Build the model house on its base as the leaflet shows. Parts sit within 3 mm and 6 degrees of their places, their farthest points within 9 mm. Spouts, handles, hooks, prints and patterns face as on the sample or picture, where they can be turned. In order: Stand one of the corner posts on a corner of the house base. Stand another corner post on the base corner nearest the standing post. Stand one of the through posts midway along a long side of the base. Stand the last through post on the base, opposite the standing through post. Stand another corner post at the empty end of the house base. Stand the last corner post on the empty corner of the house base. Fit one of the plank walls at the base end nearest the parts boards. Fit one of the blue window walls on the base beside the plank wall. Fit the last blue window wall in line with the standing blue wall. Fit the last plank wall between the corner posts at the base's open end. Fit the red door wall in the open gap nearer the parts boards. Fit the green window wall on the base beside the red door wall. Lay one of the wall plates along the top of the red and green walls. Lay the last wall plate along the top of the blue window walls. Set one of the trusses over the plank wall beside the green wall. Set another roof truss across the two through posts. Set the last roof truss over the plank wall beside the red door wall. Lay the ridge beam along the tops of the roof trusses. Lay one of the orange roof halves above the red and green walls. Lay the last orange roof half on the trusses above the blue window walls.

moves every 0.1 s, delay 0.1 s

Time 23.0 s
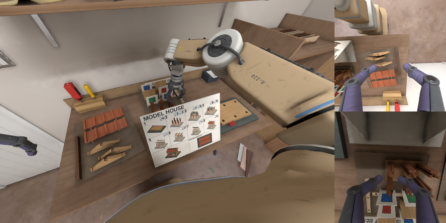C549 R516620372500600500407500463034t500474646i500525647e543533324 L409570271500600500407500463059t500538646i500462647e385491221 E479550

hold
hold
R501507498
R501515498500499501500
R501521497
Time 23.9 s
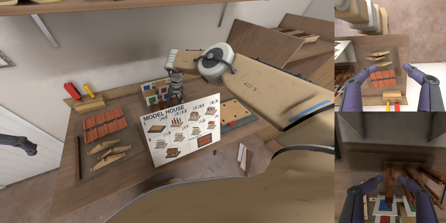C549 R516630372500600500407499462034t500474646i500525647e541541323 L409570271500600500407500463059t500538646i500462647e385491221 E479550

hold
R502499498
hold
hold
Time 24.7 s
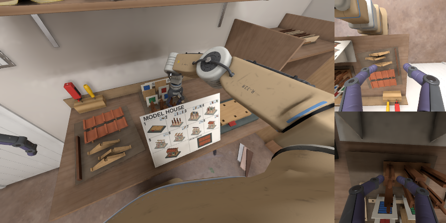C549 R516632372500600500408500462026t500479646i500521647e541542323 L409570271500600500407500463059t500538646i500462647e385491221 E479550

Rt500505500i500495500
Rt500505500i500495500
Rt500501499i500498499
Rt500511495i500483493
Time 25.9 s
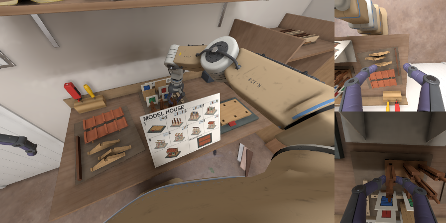C549 R517623372500600501407500464015t500485645i500516646e543537324 L409570270500600500407500463059t500538646i500462647e385491221 E479550

R531466500499513500500
R541471501499515500500
R545477502500516500500
R546482504500516500500
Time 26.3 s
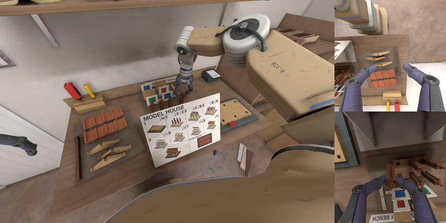C549 R529611373500600500402500482015t500485645i500516646e555527327 L409570271500600500407501463059t500538646i500462647e385491221 E479550

R543487506499514500500
R534492506499511500500
R524494505500508500500
R512496501500504499500
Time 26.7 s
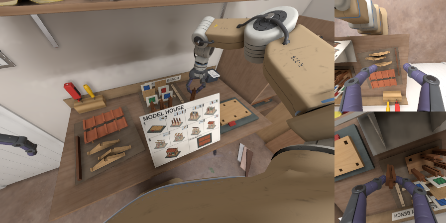C549 R545607377499600500400499501015t500485645i500516646e567524328 L409570271500600500407500463059t500538646i500462647e385491221 E479550

R504498498
hold
hold
hold
hold
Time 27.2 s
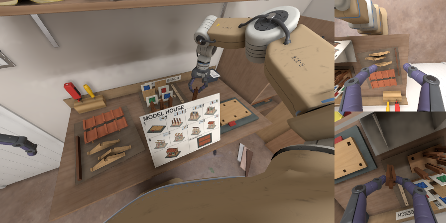C549 R547606377500600500400500503015t500485645i500516646e568523328 L409570271500600500407500463059t500538646i500462647e385491221 E479550

R500499498
R499499498
hold
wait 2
B503499497
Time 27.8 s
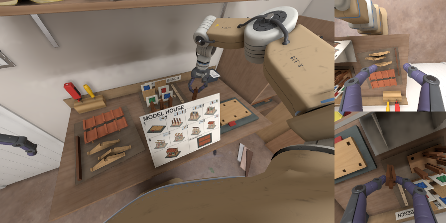C549 R547606377500600500400500503015t500485645i500516646e567524328 L409570271500600500407500463059t500538646i500462647e385491221 E479550

B509497490
B518494480
B526491471
B532490466
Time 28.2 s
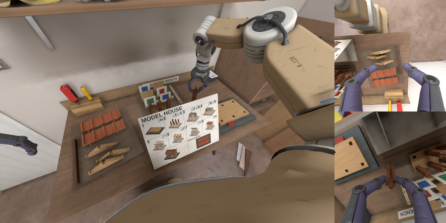C549 R546606378500600500400500503015t500485645i500516646e566524329 L409570271500600501407501463059t500538646i500462647e385491223 E479550

B534489463
B531489466
B527491471
B518494480
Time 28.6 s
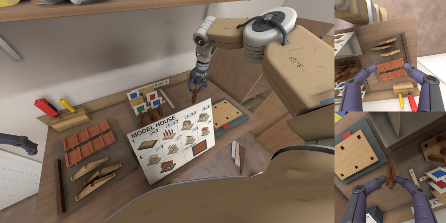C550 R547607377500600500400500503015t500485645i500516646e567524327 L409570271500600500407500463059t500538646i500462647e385491221 E479550

B509497490
hold
hold
hold
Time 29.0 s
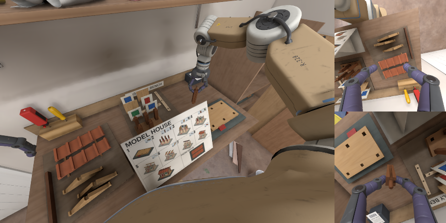C550 R547606377500600500400500503015t500485645i500516646e568523327 L409570270500600500407500463059t500538646i500462647e385491220 E479550

hold
hold
hold
hold
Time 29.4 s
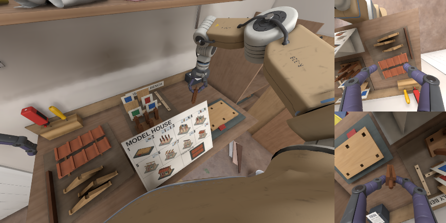C550 R547606377500600500400500503015t500485645i500516646e567524328 L409570271500600500407500463059t500538646i500462647e385491221 E479550

hold
R512500496500505500500
R524503494500510500500
R537506492500514501500
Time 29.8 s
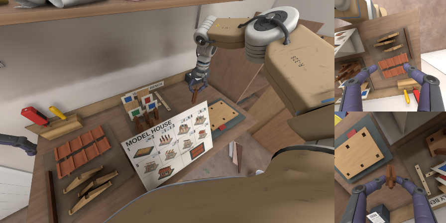C549 R548606377500600500400500505015t500485645i500516646e569524328 L409570271500600500407500463059t500538646i500462647e385491221 E479550

R546507492500517501500
R550506492500519500500
R549506492500520500500
R548505493500519500500
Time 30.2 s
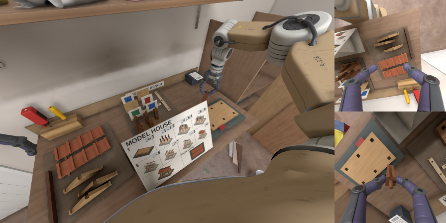C550 R566610375499600500404500529015t500485645i500516646e585525326 L409570271500600500407500463059t500538646i500462647e385491221 E479550

R549505494500519500500
R549505494501520500500
R549505494501520500500
R549504495500519500500
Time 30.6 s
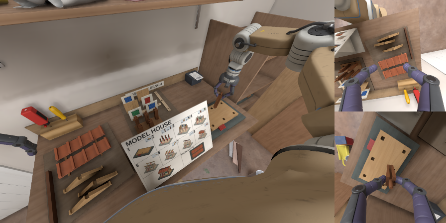C549 R586612373499600501416499555015t500485645i500516646e599528322 L409570271500600500407500463059t500538646i500462647e385491221 E479550

R549504495500519500500
R546504494501519499500
R544503494501517499500
R537503495500512500500
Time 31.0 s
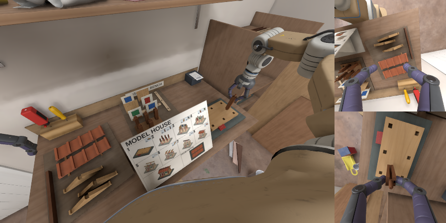C549 R607615371499600501435498576015t500485645i500516646e607531318 L409570271500600500407500463059t500538646i500462647e384491221 E479550

R528504496500507500500e498503503
R515508497501504499500e500506501
R506512497e499509500
R501509497e498507501
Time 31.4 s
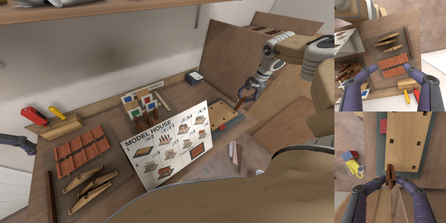C549 R619618370499600502445498584015t500485645i500516646e607533318 L409570271500600500407500463059t500538646i500462647e384491221 E479550

Re497502501
hold
hold
hold
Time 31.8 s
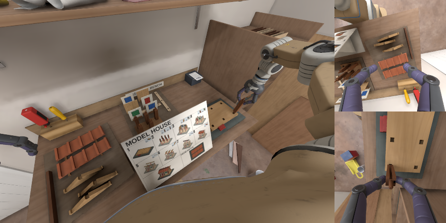C549 R620621370499600502446498584015t500485645i500516646e608535318 L409570271500600500407500463059t500538646i500462647e384491222 E479550

hold
R498497498
hold
R498497498
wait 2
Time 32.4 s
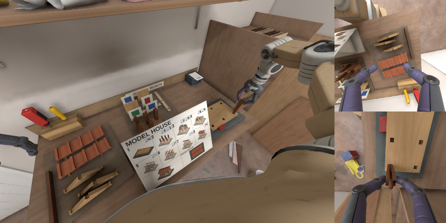C549 R619621370499600502446498584015t500485645i500516646e608535318 L409570271500600500407500463059t500538646i500462647e384491222 E479550

hold
R500502499
R500506500500499500500
R500507499
R499507498
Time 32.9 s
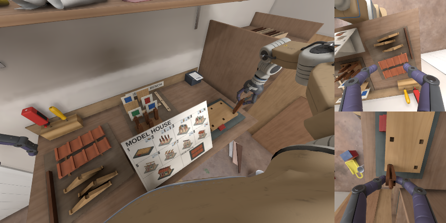C549 R620623371499600502445498584015t500485645i500516646e606536319 L409570271500600500407500463059t500538646i500462647e384491222 E479550

R499507498
R499507497
R499508498
R500509498
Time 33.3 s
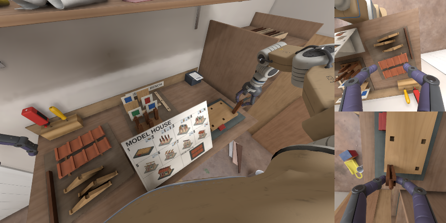C549 R620626371499600502445498584015t500485645i500516646e606538319 L409571271500600500407500463059t500538646i500462647e384491222 E479550

R500507498
hold
hold
R500501498t500513495i500479491
R500499498t500499500i500499500
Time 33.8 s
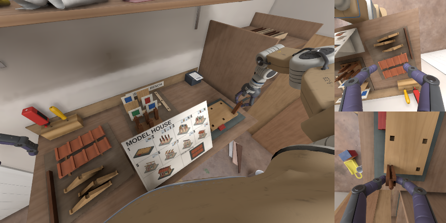C549 R620627371499600502445498584015t500485645i500516646e605540320 L409571271500600500407500463059t500538646i500462647e385491222 E479550

R500498498t500498500i500502500
R500497498t500496500i500504500
R499488498t500494500i500506500
R499478497t500493500i500507500
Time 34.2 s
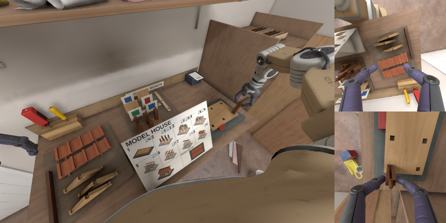C549 R620627371499600502445498584022t500481645i500519646e605539319 L409570271500600500407500463059t500538646i500462647e384491222 E479550

R498473497t500495501i500505501
R497474496
R489483494499501500500
R479492492
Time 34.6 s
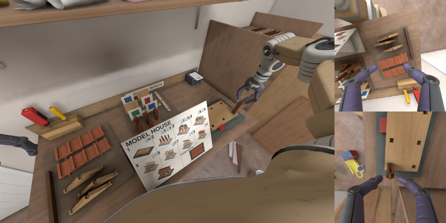C549 R619617370499600502445498584034t500475646i500525647e607534318 L409570271500600500407500463059t500538646i500462647e384491222 E479550

R466503489500502500500
R455510488500503500500
R448513490500504500500e497503502
R449512494
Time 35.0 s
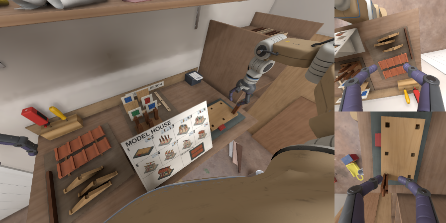C549 R603620367500600502448499585034t500475646i500525647e611533315 L409570271500600500407500463059t500538646i500462647e384491222 E479550

R458508496499503501500
R469505497
R484502497500501501500
hold
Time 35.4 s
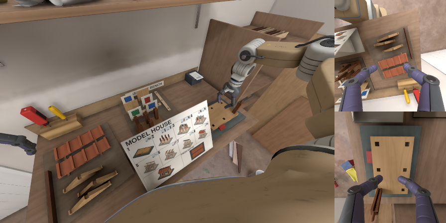C549 R588622366500600501451499587034t500475646i500525647e607533318 L409569271500600500407500463059t500538646i500462647e385491221 E479550

hold
hold
hold
hold
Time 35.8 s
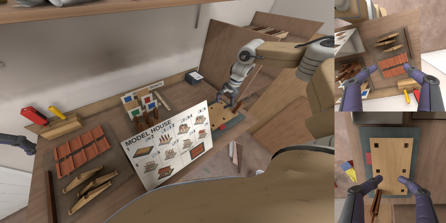C549 R587622366499600501451499587034t500475646i500525647e607533318 L409569271500600500407500463059t500538646i500462647e385491221 E479550

R500499499
hold
hold
hold
B501498505
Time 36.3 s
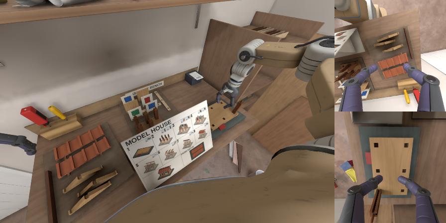C549 R588623366499600501451499587034t500475646i500525647e607534318 L409569271500600500407500463059t500538646i500462647e385491221 E479550

B503492519
B506486537
B508481550
B508480551
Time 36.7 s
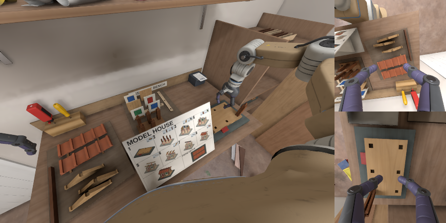C549 R588622366499600501451498587034t500475646i500525647e607534319 L409569271500600500407501463059t500538646i500462647e385491222 E479550

B507483544
B504490526
R499497497
hold
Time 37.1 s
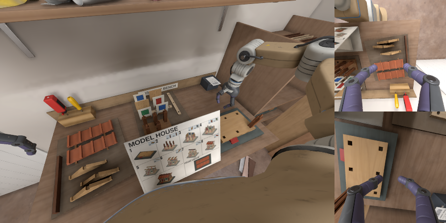C550 R587623366499600501451499587034t500475646i500525647e606533318 L409569270500600500407500463059t500538646i500462647e384491220 E479550

hold
hold
hold
hold
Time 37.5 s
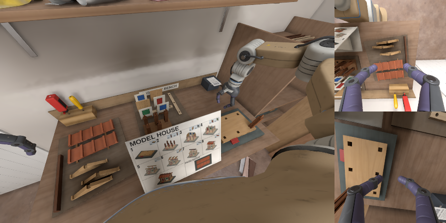C549 R588622366499600501451499587034t500475646i500525647e607534319 L409569271500600500407500463059t500538646i500462647e385491222 E479550

hold
hold
R486497497500501500500
R472496495
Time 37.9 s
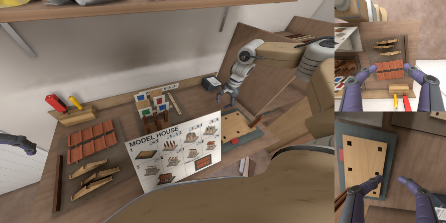C549 R588623366499600501451499587034t500475646i500525647e607534318 L409569271500600500407500463059t500538646i500462647e385491221 E479550

R459495494500502500500
R449494493500503500500e475493512
R445494492500503500500e467493514
R444494492500503500500e463494514
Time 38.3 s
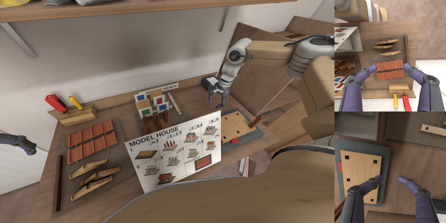C549 R572621364499600501454499589034t500475646i500525647e600532322 L409569271500600500407500463059t500538646i500462647e385491221 E479550

R445494492500503500500e462492512
R446494492500503500500e460493510
R445493492500503500500
R445493493
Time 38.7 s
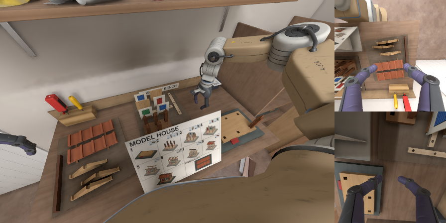C549 R549619362500600501458499591034t500475646i500525647e585529327 L409569271500600500407500463059t500538646i500462647e385491221 E479550

R445495493500502500500
R444494493500503500500
R445494493500503501500e446497496
R447495493500503501500e444496491
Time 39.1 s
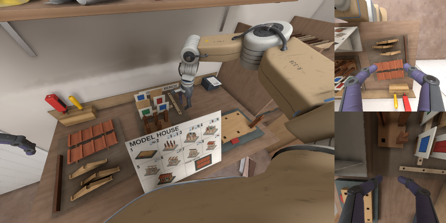C549 R525617359501600501461500592034t500475646i500525647e565529328 L409569271500600500407500463059t500538646i500462647e385490221 E479550

R453495495
R461496495500502500500
R478502497
R491508498
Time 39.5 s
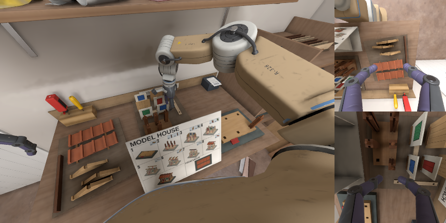C549 R505616357500600500465500594034t500475646i500525647e545529324 L409570271500600500407500463059t500538646i500462647e385491221 E479550

R500507499
hold
hold
hold
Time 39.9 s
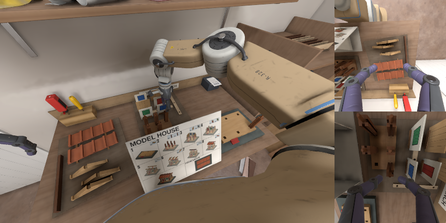C549 R502619357501600500465500594034t500475646i500525647e541532323 L409570271500600500407500463059t500538646i500462647e385491221 E479550

hold
hold
R503499498
R504499498
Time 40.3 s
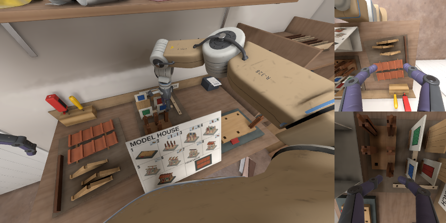C549 R502619357500600500465500594034t500475646i500525647e541532323 L409570271500600500407500463059t500538646i500462647e385491221 E479550

hold
hold
hold
R502507499500499501500
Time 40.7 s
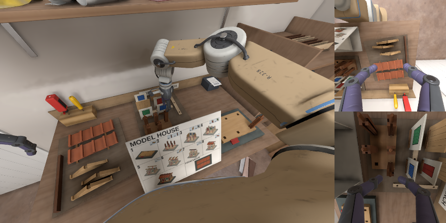C549 R502619357500600500465500594034t500475646i500525647e542532323 L409570271500600500407500463059t500538646i500462647e385491221 E479550

R502515499500498501500
R503520499
R502521499
R502518499
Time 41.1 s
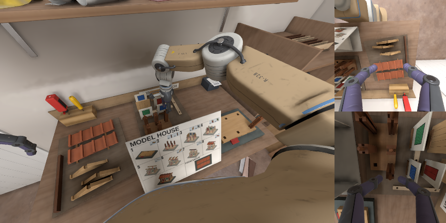C549 R503625357500600500463500593034t500475646i500525647e542535323 L409570271500600500407500463059t500538646i500462647e385491221 E479550

R502513499
R502506498
R502501498
hold
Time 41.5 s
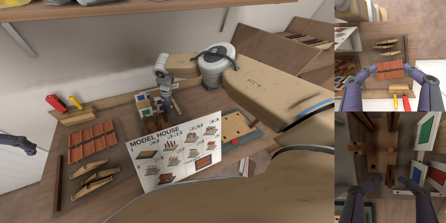C549 R503631357500600500463500593034t500475646i500525647e540540323 L409570271500600500407500463059t500538646i500462647e385491221 E479550

hold
Rt500505500i500494500
hold
Rt500505500i500494500
Rt500505500i500494500
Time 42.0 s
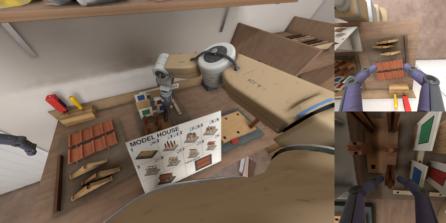C549 R503631357500600500463500593027t500478646i500522647e540540323 L409570271500600500407500463059t500538646i500462647e385491221 E479550

Rt500505500i500494500
Rt500505500i500494500
Rt500506498i500491497
Rt500516493i500476488
Rt500525486i500463477
Rt500527485i500460475
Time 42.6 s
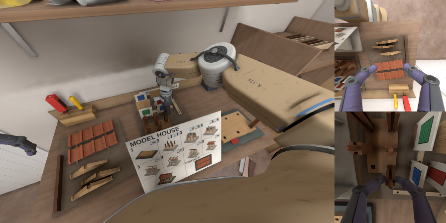C549 R503631357500600500463500593016t500483646i500516647e540540323 L409570271500600500407500463059t500538646i500462647e385491221 E479550

R502497498t500528485i500460475
R502489498
R504481499
R510481499500498500500
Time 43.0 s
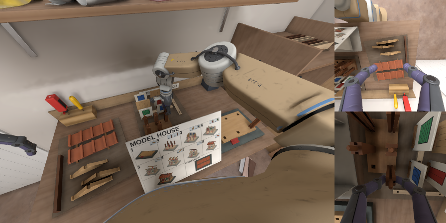C549 R503629357500600500463500593015t500485645i500516646e541539323 L409570271500600500407500463059t500538646i500462647e385491221 E479550

R519485499500496500500
R532489499500491500500e531485509
R542490501500486500500
R548491501499483500500
